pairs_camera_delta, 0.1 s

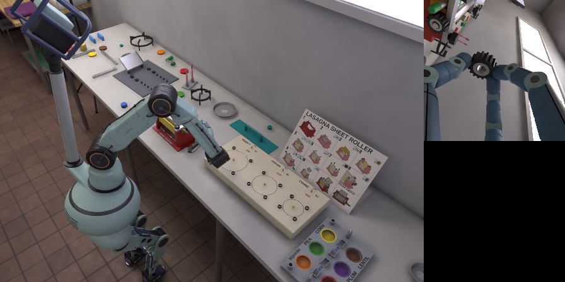R -80 -84 1576, -44 -61 66, 1 -73 -68, 19, tips 0 -39 149, 7 2 145, -6 2 145. Base. Camera 1250, 0 -72 -69

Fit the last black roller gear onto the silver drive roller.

position x=-7 y=+27 z=+35 rotation rx=-0.1 ry=+0.1 rz=+0.0 grip=-15 thumb thumb_x=+0 thumb_y=+7 thumb_z=-1 index index_x=-5 index_y=-5 index_z=-3 middle middle_x=+6 middle_y=-5 middle_z=-4 | base forward=+0 left=+0 turn_left=+0.0
